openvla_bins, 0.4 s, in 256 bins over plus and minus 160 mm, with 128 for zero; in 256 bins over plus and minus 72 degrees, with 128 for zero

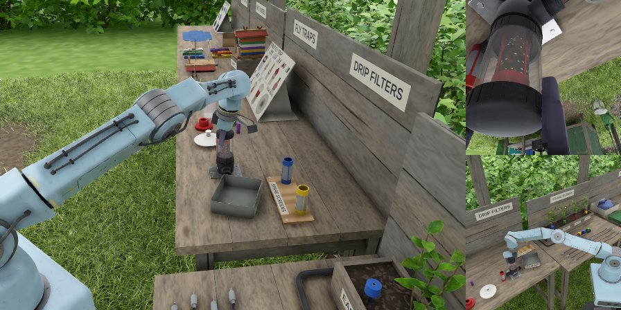R -36 -45 1167, -20 83 52, -26 47 -84, 56. Camera 669, 1 -87 -49

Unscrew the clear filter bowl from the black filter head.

119 128 129 128 158 146 245
